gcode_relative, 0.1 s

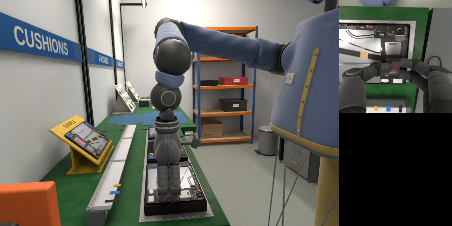R 664 240 842, 0 0 -100, 4 100 0, 13, tips 0 -19 159, 15 18 160, -15 17 160. Base. Camera 692 769 1163, -7 -98 -18, -100 7 -3

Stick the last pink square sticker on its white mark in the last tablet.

G91 G1 X0.7 Y0.3 Z0.0 A0.0 B0.0 C2.5 S13.5
